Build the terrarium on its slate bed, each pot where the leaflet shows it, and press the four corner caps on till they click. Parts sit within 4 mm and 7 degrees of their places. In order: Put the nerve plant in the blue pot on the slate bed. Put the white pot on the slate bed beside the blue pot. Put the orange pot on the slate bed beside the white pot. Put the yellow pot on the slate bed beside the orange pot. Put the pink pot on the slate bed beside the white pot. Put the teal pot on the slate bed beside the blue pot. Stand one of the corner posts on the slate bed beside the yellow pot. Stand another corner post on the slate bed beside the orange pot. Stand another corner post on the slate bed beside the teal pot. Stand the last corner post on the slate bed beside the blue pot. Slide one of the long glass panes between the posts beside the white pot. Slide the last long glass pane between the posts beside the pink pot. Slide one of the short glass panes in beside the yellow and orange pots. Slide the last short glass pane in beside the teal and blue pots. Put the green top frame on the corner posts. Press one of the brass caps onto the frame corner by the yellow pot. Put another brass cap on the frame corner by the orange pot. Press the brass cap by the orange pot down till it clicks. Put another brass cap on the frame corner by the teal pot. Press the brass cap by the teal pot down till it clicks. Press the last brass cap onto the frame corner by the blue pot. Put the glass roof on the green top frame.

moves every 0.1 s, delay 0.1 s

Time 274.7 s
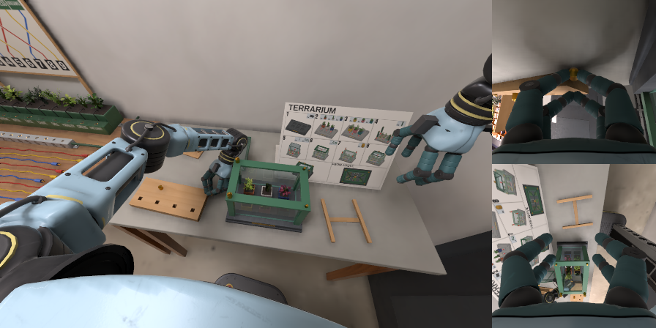C553 R586579309500600500485500401060t519462631i519538631m481538631r481462631e620538242 L465653332456571445578501438007t518511629i519488630m481495627r481505627e442573317 E515553

Lt500491497i500516493m500509496
hold
Lt501492497i500514494m500507497r500493496
Lt501493497i500513495m500506497r500494497
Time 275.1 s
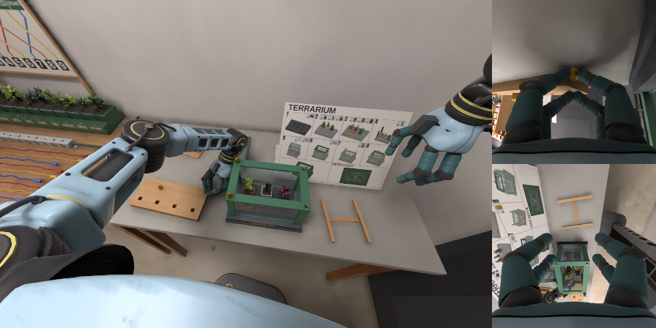C553 R586579309500600500485500401060t519462631i519538631m481538631r481462631e620538242 L465653332456571445578500438008t518511630i519487630m481494628r481505628e442573317 E515553

L499499499t500494498i500512496m500505498r500495498
L499495499i500511496m500504498r500496498
L499489499t500495498
L498484498t500497499i500506498m500499500r500499500
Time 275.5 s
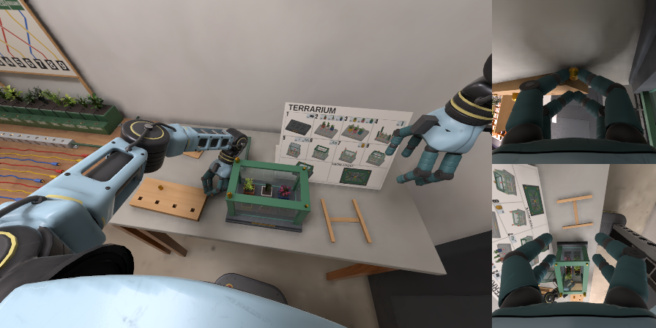C553 R586579309500600500485500401060t519462631i519538631m481538631r481462631e620538242 L465652332456571445578500438009t518512630i519487631m481494628r481506628e442573317 E515553

L497480498501500499500t500499500i500503499m500497501r500503501
L495477499502499498500
L493474499503498498500t500498499e480479503
L492475499503498497500t500496499i500504499m500500501r500500501
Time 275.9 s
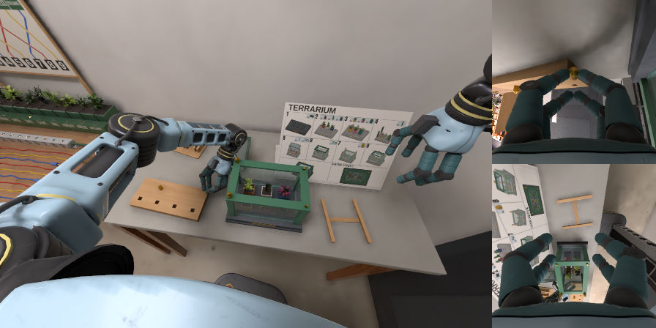C553 R586579309500600500485500401060t519462631i519538631m481538631r481462631e620538242 L464647332456572446578500438010t518513631i519487631m481492629r481507629e437568318 E515553

L493478499i500505499m500501500r500498500
L495485499501499498500t500495498i500507497m500503499r500496499
Lt500497499i500506498m500501500r500499500
L499496500t500498499i500505498m500499500r500501500
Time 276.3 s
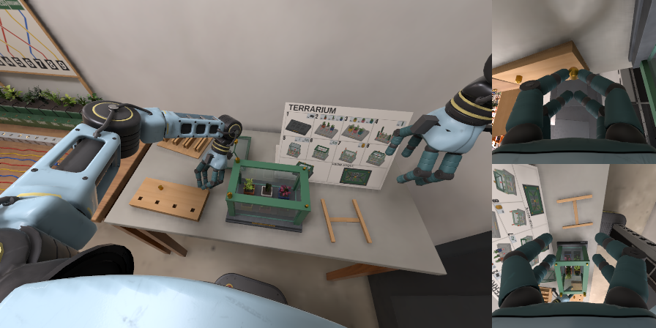C553 R586579309500600500485500401060t519462631i519538631m481538631r481462631e620538242 L462638332460575448579500439010t518512631i519486631m481492629r481507629e431562318 E515553

hold
hold
L499499499t500497499i500504499
hold
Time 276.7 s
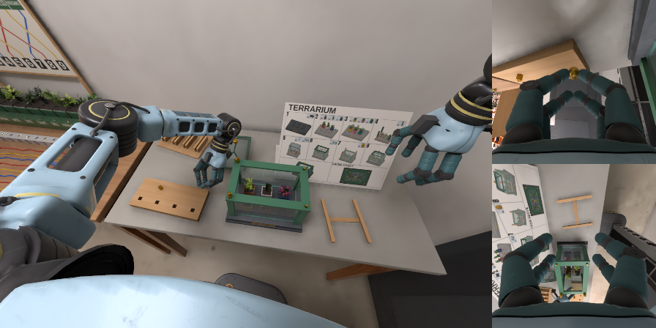C553 R586579309500600500485500401060t519462631i519538631m481538631r481462631e620538242 L462638332460575448580500439010t518513631i519487631m481491629r481508629e430562318 E515553

L499499498501500500500
hold
hold
hold
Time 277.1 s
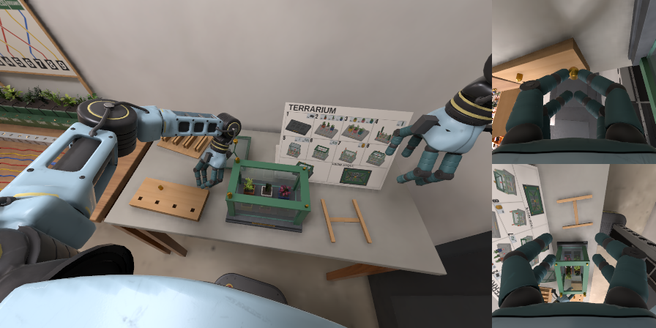C553 R586579309500600500485500401060t519462631i519538631m481538631r481462631e620538242 L462637332460576448579500439010t518512631i519486631m481491629r481508629e430561318 E515553

L495486496504499497500
L490473493508499494500
L489459487513498490500
L492454481516497489500
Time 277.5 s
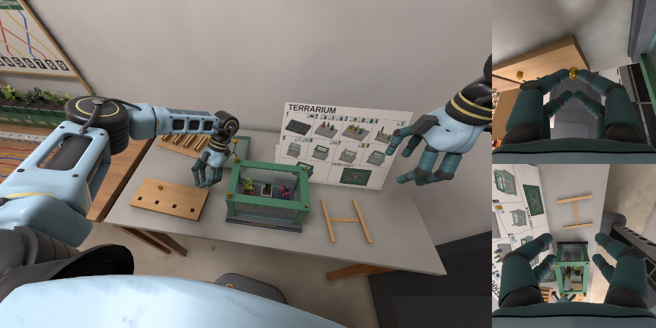C553 R586579309500600500485500401060t519462631i519538631m481538631r481462631e620538242 L461634331463579451580500440010t518512631i519486631m481491629r481508629e424558317 E515553

L500455475518495489500
L509460471518494489500
L517465469518493489500t500496499i500506498m500501500r500499500
L522468469518492489500m500502500
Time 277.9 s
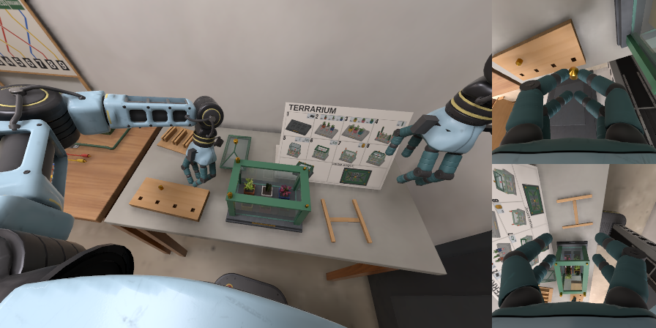C553 R586579309500600500485500401060t519462631i519538631m481538631r481462631e621538242 L460621326474590466582502443010t518512631i519486631m481491629r481508629e407549311 E515553

L527471470518492490500i500507498r500498500
L530474470518492490500i500506498r500499500
L535478472518493490500t500498499i500505498m500499500r500501500e507487503
L540482474518493490500i500503499m500498501e515484509
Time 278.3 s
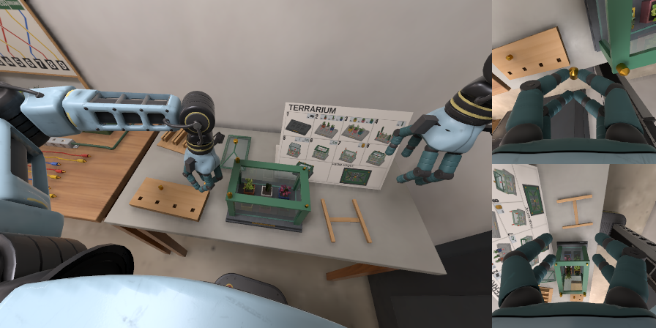C553 R586579309500600500485500401060t519462631i519538631m481538631r481462631e620538242 L470609315490599489588504452009t518512631i519487631m481492629r481507629e401545306 E515553

L546487477519493491500t500499500r500502501
L551491479519493491500i501502499m500498501r500502501
L557496482520493491500r500502501
L562500483520493491500m500498500
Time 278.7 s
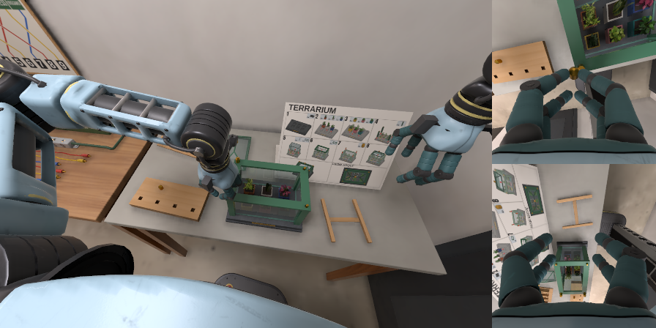C553 R586579309500600500485500401060t519462631i519538631m481538631r481462631e620538242 L483604309499600509591504459010t518513631i519486631m481490630r481508630e410540311 E515553

L564502484520493492500r500502500
L565503484520493492500
L565504485520494491500
L565504485520494490500
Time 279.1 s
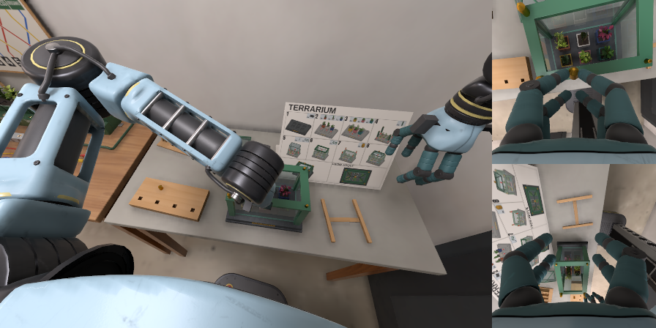C553 R586579309500600500485500401060t519462631i519538631m481538631r481462631e620538242 L507604303506593535595505470011t518513631i519486631m481489630r481510630e437536319 E515553

L564504486520495490500
L561505486519495490500t500498499m500501500r500499500
L550510488516496491500i500503499
L537515491512497493500t500497499r500498500
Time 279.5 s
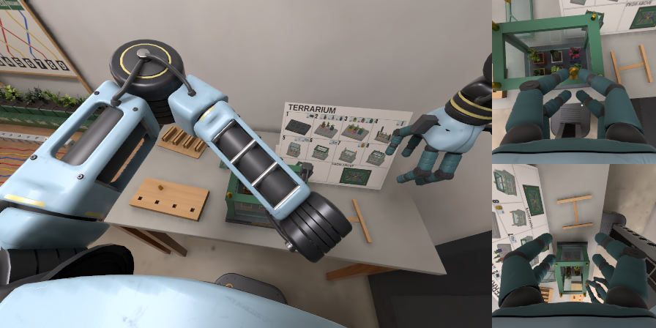C553 R586579309500600500485500401060t519462631i519538631m481538631r481462631e620538242 L526605300511583554597502476011t518513631i519486631m481488630r481511630e467537314 E515553

L521519494508499495500m500501500
L511520497
L504515498502500498500t500498499
Lt500499499m500499500r500501500
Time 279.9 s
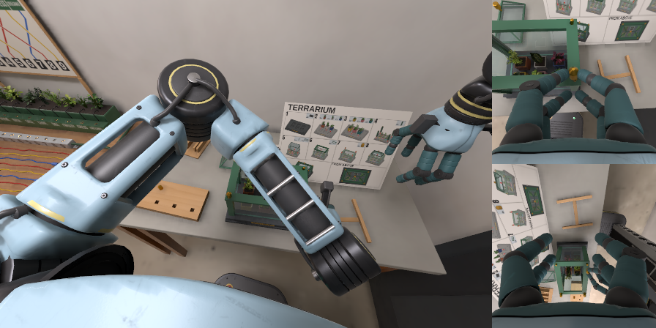C553 R586579309500600500485500401060t519462631i519538631m481538631r481462631e620538243 L539611298514574566598499480010t518512631i519486631m481490630r481509630e479541309 E515553

L500503499i500502499
Lt500499500
L499501499t500497499i500505498m500502499r500498499
Lt500496499m500503499
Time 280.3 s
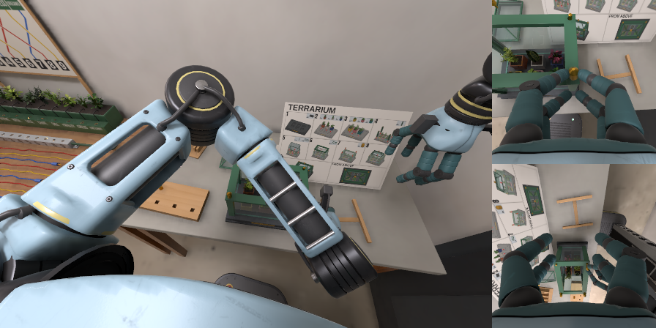C553 R586579309500600500485500401060t519462631i519538631m481538631r481462631e620538243 L540614297515573566598498480011t518513631i519486631m481489630r481510630e480542308 E515553

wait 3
Lr500499500
L498500499
Lt500498499i501504499m500499500r500501500
Lm500498501
L498499500t500499500i501503500r500502501
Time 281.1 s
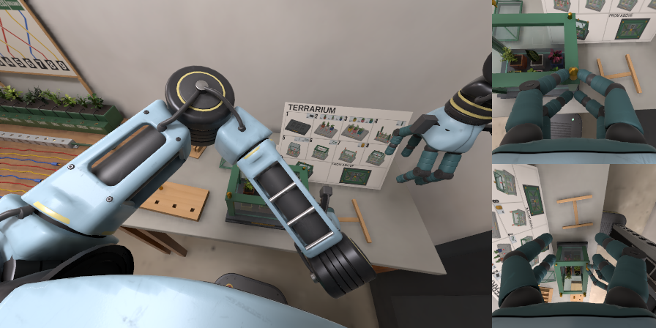C553 R586579309500600500485500401060t519462631i519538631m481538631r481462631e620538243 L540614297515573566598498480010t518512631i519486631m481491629r481508629e480542308 E515553

Lt500498499i501504499r500501500
Lt500497499i501505499m500501500r500499500
L499500499501500500500t500498499i501503499m500499500r500501500
L499501499504500499500i501503499
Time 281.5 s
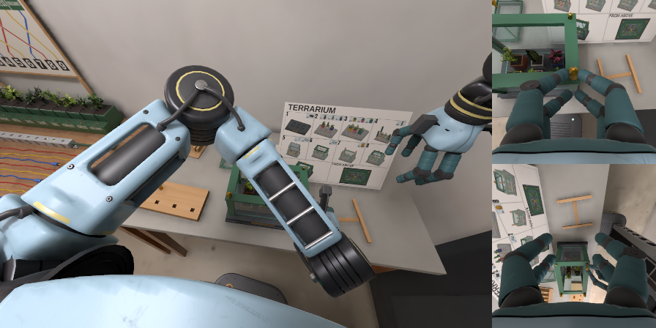C553 R586579309500600500485500401060t519462631i519538631m481538631r481462631e620538242 L540614297515573566598498480010t518512631i519486631m481490630r481509630e480542308 E515553

L498503499506500498500
L498504499506500498500
L498505499504500499500t500497499i501505498m500502499r500498499
L499504500i501505498
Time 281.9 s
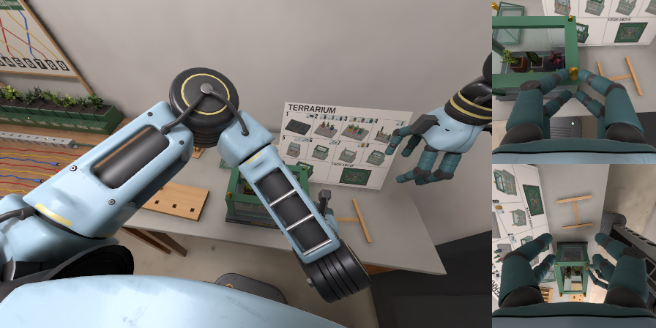C553 R586579309500600500485500401060t519462631i519538631m481538631r481462631e620538242 L540615297516570570598497480010t518512631i519486631m481489630r481510630e482543307 E515553

L499504500i501505498
Li501505498
Lm500501500r500499500
L498501499
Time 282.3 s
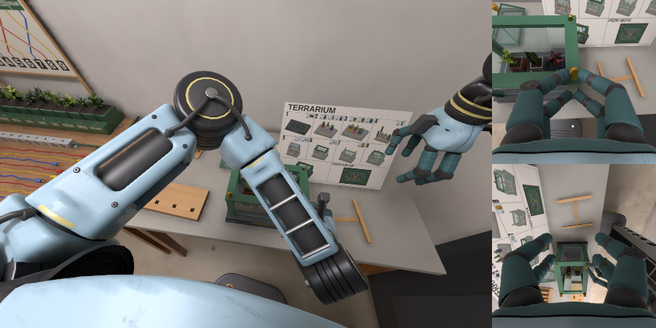C553 R586579309500600500485500401060t519462631i519538631m481538631r481462631e620538243 L540616298516568571598498480009t518512631i519487631m481491629r481508629e483543306 E515553

hold
hold
hold
L499501499
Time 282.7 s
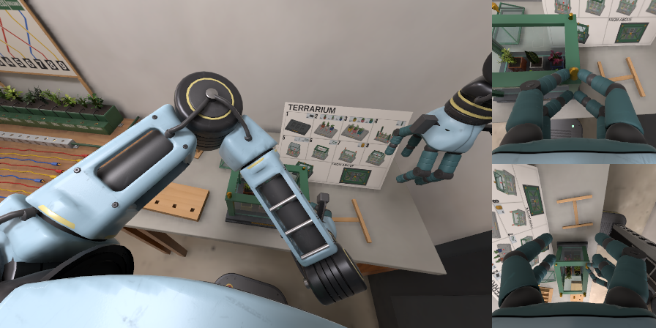C553 R586579309500600500485500401060t519462631i519538631m481538631r481462631e620538243 L540617298516568571598498480009t518512631i519487631m481492629r481507629e483544306 E515553

hold
L499502499
Li501504499
L499501500i501504499
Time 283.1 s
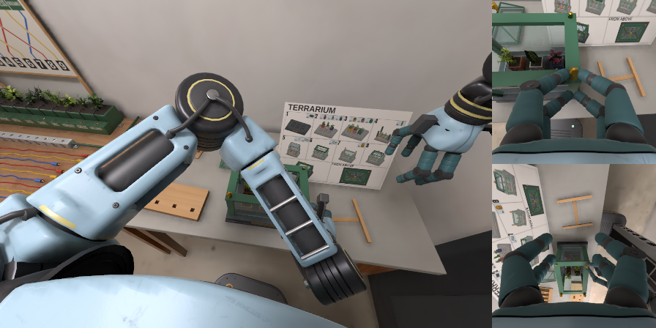C553 R586579309500600500485500401060t519462631i519538631m481538631r481462631e620538243 L540617298516568571598498480009t518512631i519487631m481492629r481507629e483544306 E515553

Li501504499
L499501500m500499500r500501500
Li501504498
Li501504499r500501501
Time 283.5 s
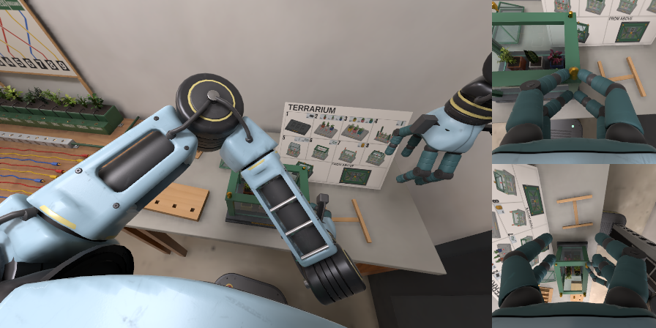C553 R586579309500600500485500401060t519462631i519538631m481538631r481462631e620538243 L540618298516568571598498480010t518512631i519487631m481491629r481508629e483544306 E515553

Li501504499
Li501504499m500501500r500499500
Li501505499
Li501505498
Rt500505500i500495500m500495500r500505500 Li501503499
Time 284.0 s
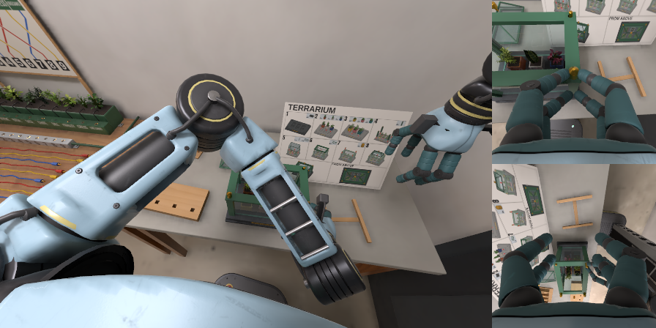C553 R586579309500600500485500401060t519462631i519538631m481538631r481462631e620538243 L540618298516568571598498480009t518512631i519487631m481491629r481508630e483544306 E515553

Lt500499500i500501500
Rt500505500i500495500m500495500r500505500 Lt500501500i500499500m500498500r500502500
Rt500505500i500495500m500495500r500505500 Lt500503500i500497500m500496500r500504500
Rt500505500i500495500m500495500r500505500 Lt500505500i500495500m500494501r500506501
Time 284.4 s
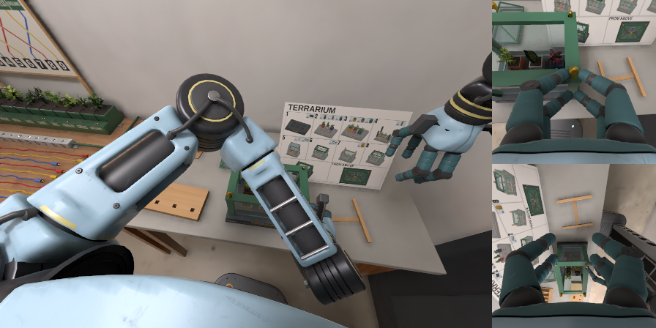C553 R586579309500600500485500401050t519467631i519533631m481533631r481467631e620538243 L540618298516568571598498480011t518513631i519486631m481491629r481508629e483544306 E515553

Rt500505500i500495500m500495500r500505500 Lt500507500i500494500m500492501r500509501
Rt500505500i500495500m500495500r500505500 Lt500505500m500493501r500508501
Rt500505500i500494500m500495500r500505500 Lt500502500i500498500m500494501r500506501
Rt500505500i500494500m500495500r500505500
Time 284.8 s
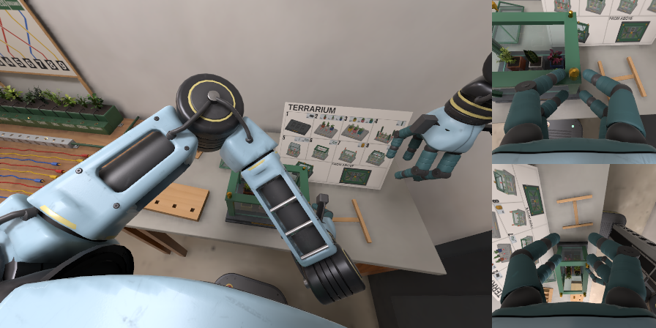C553 R586579309500600500485500401039t519473631i519528631m481528631r481472631e620538242 L540618298516568571598498480023t518520631i519481631m481484630r481516630e483544306 E515553

Rt500505500i500494500m500495500r500505500 Lr500502500
Rt500505500i500494500m500495500r500505500
Rt500505500i500494500m500495500r500505500 Lr500501500
Rt500505500i500494500m500495500r500505500
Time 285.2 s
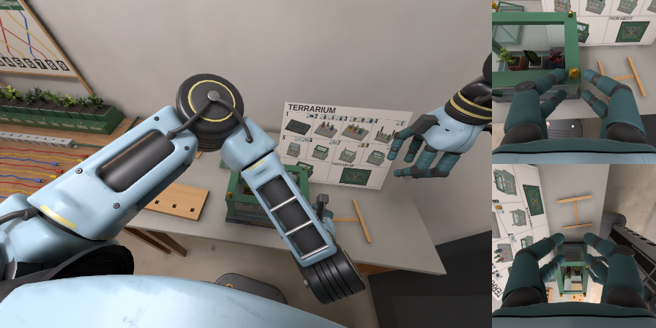C553 R586579309500600500485500401024t519480631i519520631m481522631r481479631e620538243 L540618298516568571598498480024t518520631i519480631m481481631r481519631e483544306 E515553

Rt500505500i500494500m500495500r500505500
Rt500505500i500494500m500495500r500505500
Rt500505500i500494500m500495500r500505500
Rt500505500i500494500m500495500r500505500
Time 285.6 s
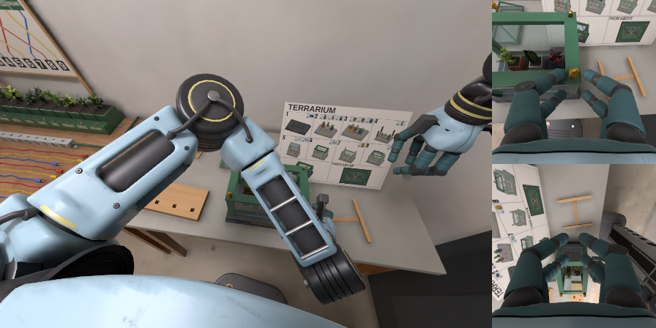C553 R586579309500600500485500401011t519486631i519513631m481516631r481484631e620538243 L540618298516568571598498480024t518520631i519480631m481481631r481520631e483544306 E515553

Rt500505500i500494500m500495500r500505500
Rt500505500i500494500m500495500r500505500
Rt500505500i500495500m500495500r500505500
Rt500504500m500495500r500505500
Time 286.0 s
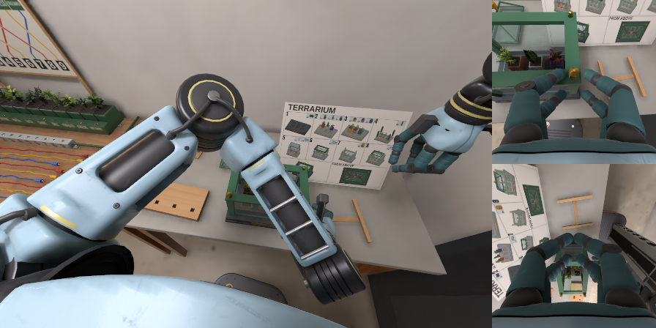C553 R586579309500600500485500401000t519492631i519507632m481510631r481490631e620538243 L540618298516568571598498480024t518520631i519480631m481481631r481520631e483544306 E515553

Rm500495500r500505500
Rt500504499i500494498m500496499r500503499
Rt500505498i500492497m500495498r500505498
Rt500505498 L498497499
L498486499
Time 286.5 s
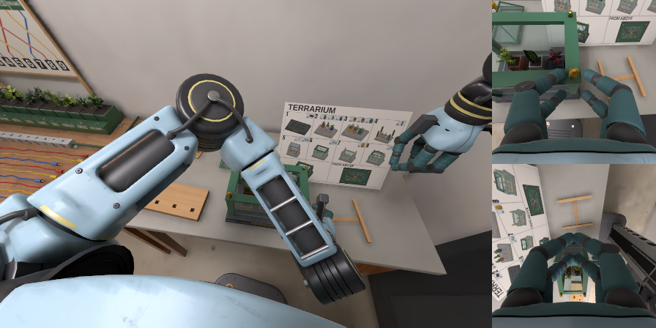C553 R586579309500600500485500401000t519494632i519506632m481507631r481494631e620538243 L540618298516568571598498480024t518520631i519480631m481481631r481520631e483544306 E515553

L498472499
Ri500494497 L499458499
Rt500504498 L498449500
L493442503499499499500
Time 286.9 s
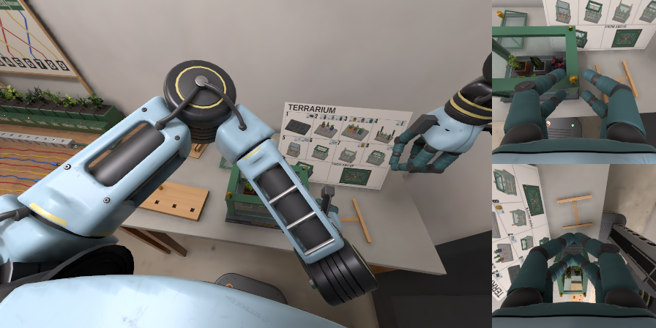C553 R586579309500600500485500401000t519494632i519506632m481506631r481494631e620538242 L540608298516568571598497480024t518520631i519480631m481480631r481520631e481540307 E515553

R496500499 L485441507497498498500e471463506
R485504498i500494497 L471452516494495497500e456464511
R470509496 L457468523491492495500e442475517
R454514494t500503498 L447489529488490494500
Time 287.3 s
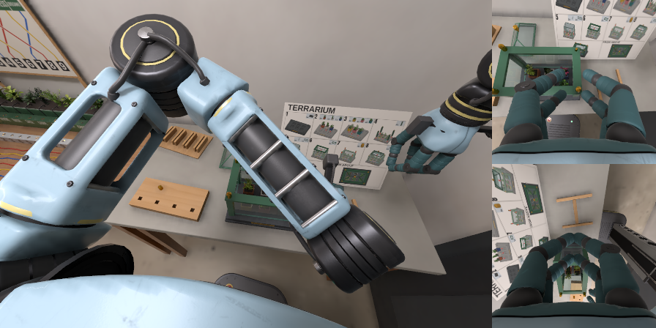C553 R583580309500600500485500401000t519494631i519506632m481506631r481494631e619538243 L533590301516571568598494483024t518520631i519480631m481480631r481520631e471529310 E515553

R444517492 L443506531487489494500
R439518491 L442518531487488495500
R438519491i500495497 L443523530487488495500
R439520490m500496498e481496532 L443524527487488496500e422527502
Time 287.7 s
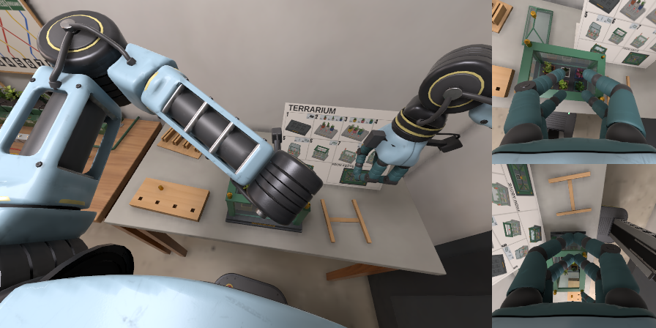C553 R565586307501600500485500401000t519494631i519506632m481506631r481494631e617538250 L515592312514580558599485497024t518520631i519480631m481480631r481520631e447529317 E515553

R439522490t500503499r500504498 L442524526487488496500
R441526491 L441524524487487496500
R446530492i500495498 L440524523487487496500
R462531494 L440524521487487497500
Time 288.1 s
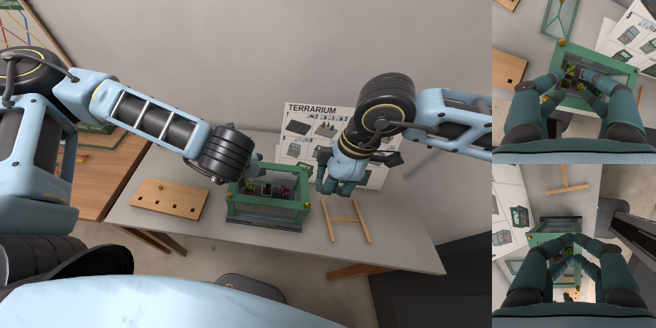C553 R544594304501600500485500401000t519494631i519506631m481506631r481494631e610536262 L495600321511588547597480514024t518520631i519480631m481480631r481520631e419538315 E515553

R479528496t500502499 L440524519487487498500
R492519497i500496498 L441523516488487498500
R498510498 L441523514488486498500
L440523512488486499500
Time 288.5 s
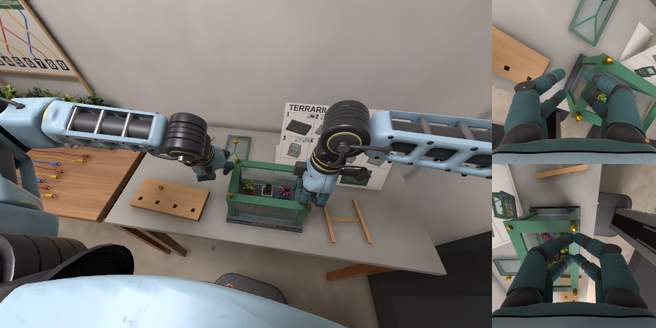C553 R537603303501600499485500401000t519494631i519506631m481506631r481494631e605540269 L477608327509593535593480530024t518520631i519480631m481480631r481520631e397546302 E515553

R500501499 L438524510488486500500
R500501499 L438524507488486500500
L438524504489486500500
Rr500503498 L438523503489486501500
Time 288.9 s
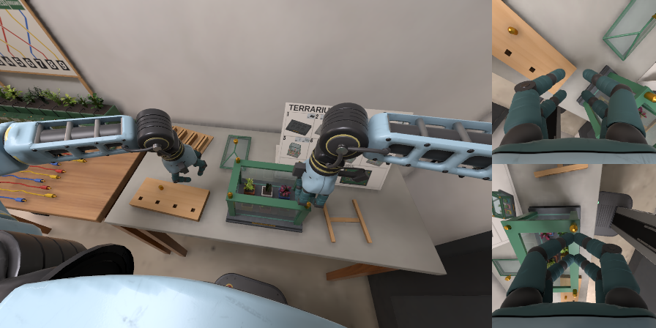C553 R537604303500600500485500401000t519494631i519507631m481506631r481494631e605540269 L453618331505598520585485550024t518520631i519480631m481480631r481520631e384551287 E515553

L438524503489487501500
L440526503489487502500
Rm500497498 L443529502489487502500
L455530501492490502500
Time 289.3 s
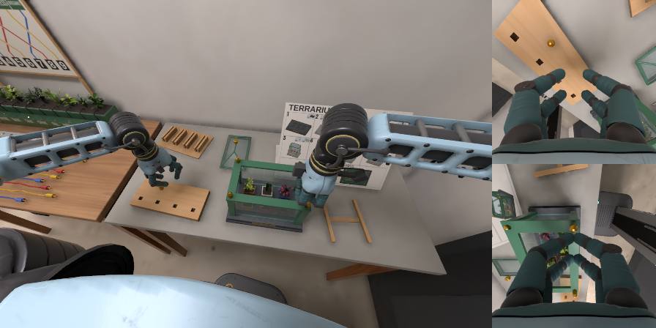C553 R537604303500600500485500401000t519494631i519507631m481506631r481493630e605540269 L431627333503600507576493564024t518520631i519480631m481480631r481520631e378553276 E515553

L468528501495493502500
L483519500497496502500
L493510500
hold
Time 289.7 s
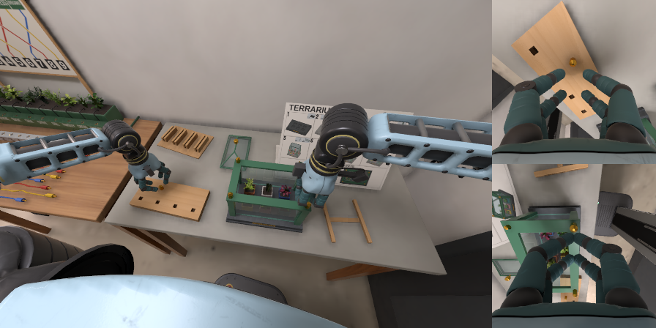C553 R537604303500600500485500401000t519494631i519507631m481506630r481493630e605540269 L420636333501600500570499571024t518520631i519480631m481480631r481520631e378554274 E515553

hold
Rt500501499 L500500499
hold
hold
Rt500502499
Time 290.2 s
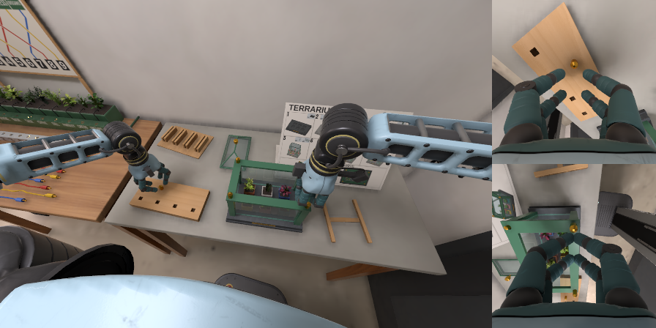C553 R537604303500600500485500401000t519493631i519506631m481507630r481493630e605540269 L420637333500600500570500571024t518520631i519480631m481480631r481520631e378554275 E515553

hold
Ri500497498
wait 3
L502499498
R502500498
L502499498
hold
